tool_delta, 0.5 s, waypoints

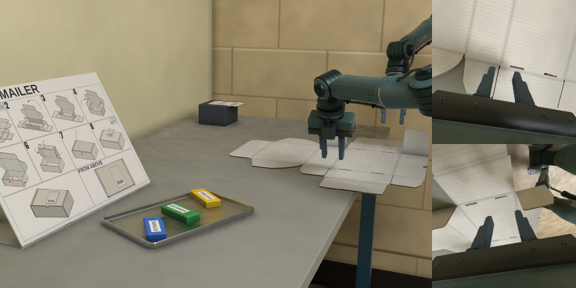R 524 317 1599, -13 94 -32, 92 -1 -39, 41. L 308 367 1393, 16 91 37, 92 -1 -39, 33. Base. Camera 416, 0 24 97, 100 0 0

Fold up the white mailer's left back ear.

R457468586501540500550 L418443483500533501467
